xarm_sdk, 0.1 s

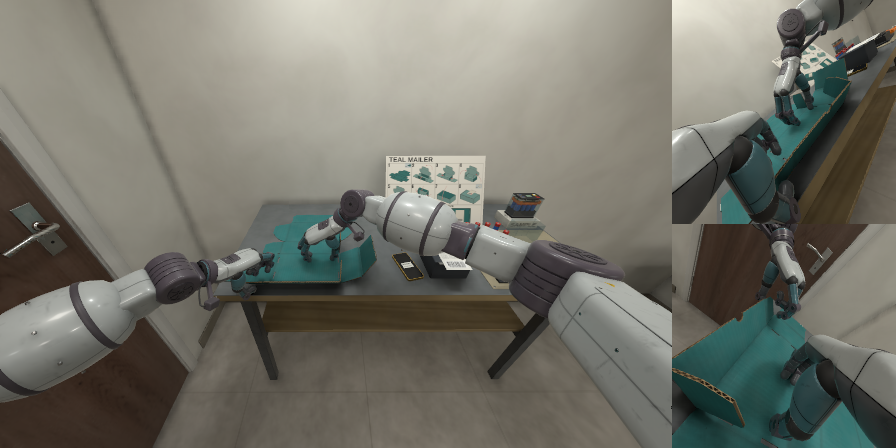R 819 53 24, 15 2 -99, 2 100 2, 61, tips 20 17 153, 30 98 155, 6 98 154. L 709 229 28, 28 -18 -94, -80 50 -34, 29, tips 24 -24 133, 25 -92 135, 8 -54 93. Base. Head 0 34. Camera 235 -1 560, 83 0 -56, 0 -100 0
right.set_servo_cartesian([818.7, 52.8, 24.0, 178.9, 8.4, 178.9])
right.set_gripper_position(433)
right.move_thumb(20.0, 17.0, 153.2)
right.move_index(29.8, 98.0, 154.5)
right.move_middle(6.1, 98.1, 154.2)
left.set_servo_cartesian([708.8, 229.2, 28.4, -160.3, -0.2, -122.3])
left.set_gripper_position(207)
left.move_thumb(24.4, -23.8, 133.1)
left.move_index(24.8, -91.9, 134.7)
left.move_middle(8.3, -54.4, 92.9)
base.move(0.0, 0.0, 0.0)
head.move(-0.1, 34.4)

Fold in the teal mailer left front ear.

right.set_servo_cartesian([819.8, 52.3, 8.7, 178.5, 8.2, 178.5])
right.set_gripper_position(326)
right.move_thumb(26.0, 22.0, 153.2)
right.move_index(30.0, 98.2, 154.5)
right.move_middle(5.6, 98.2, 154.3)
left.set_servo_cartesian([713.7, 230.0, 26.4, -160.3, -0.2, -123.8])
left.move_thumb(24.0, -24.6, 133.8)
left.move_index(24.7, -92.1, 134.7)
left.move_middle(8.4, -54.5, 92.5)
base.move(0.1, -0.1, 0.0)
head.move(-0.2, 34.5)
